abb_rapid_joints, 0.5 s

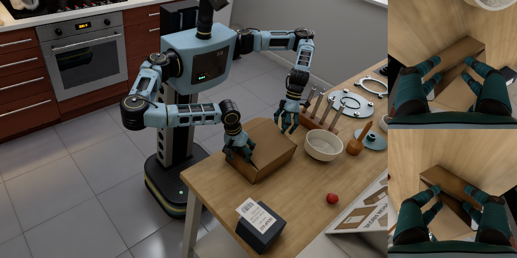R joints 88 53 -88 115 -93 70 34, 471 -115 106, 20 30 -93, -85 -43 -32, 42, tips 19 -29 131, 19 29 131, -19 29 131, -19 -28 131. L joints 103 59 -103 119 -88 64 34, 462 150 108, 22 -29 -93, 87 -38 32, 42, tips 19 29 131, 19 -29 131, -19 -29 131, -19 28 131. Torso joints 604. Base. Camera 922 -755 906, -56 48 -67, 60 80 8
T_ROB_R: MoveAbsJ [88.0,52.7,-87.6,115.0,-93.2,70.3,34.3], vmax, fine, tool0;
T_ROB_R: g_MoveTo 41.6;
T_ROB_R: Set_thumb [18.8,-29.0,131.3];
T_ROB_R: Set_index [18.6,28.8,131.3];
T_ROB_R: Set_middle [-18.6,28.9,131.1];
T_ROB_R: Set_ring [-18.6,-28.0,131.0];
T_ROB_L: MoveAbsJ [102.5,59.4,-103.5,119.2,-88.4,63.6,34.4], vmax, fine, tool0;
T_ROB_L: g_MoveTo 41.8;
T_ROB_L: Set_thumb [18.7,29.2,130.9];
T_ROB_L: Set_index [18.6,-28.8,131.2];
T_ROB_L: Set_middle [-18.6,-29.4,131.3];
T_ROB_L: Set_ring [-18.6,27.8,131.4];
Set_torso [603.7];
Set_base [0.0,0.0,0.0];

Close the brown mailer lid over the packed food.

T_ROB_R: MoveAbsJ [89.6,50.6,-85.9,110.4,-89.7,72.7,31.1], vmax, fine, tool0;
T_ROB_R: Set_index [18.6,29.0,131.5];
T_ROB_R: Set_middle [-18.6,28.4,131.0];
T_ROB_R: Set_ring [-18.6,-28.7,130.6];
T_ROB_L: MoveAbsJ [103.8,57.8,-101.5,115.4,-84.6,66.4,32.4], vmax, fine, tool0;
T_ROB_L: g_MoveTo 42.5;
T_ROB_L: Set_thumb [18.7,30.1,130.8];
T_ROB_L: Set_index [18.6,-29.1,131.3];
T_ROB_L: Set_middle [-18.6,-28.7,130.6];
T_ROB_L: Set_ring [-18.6,28.8,131.3];
Set_base [0.0,0.1,0.0];
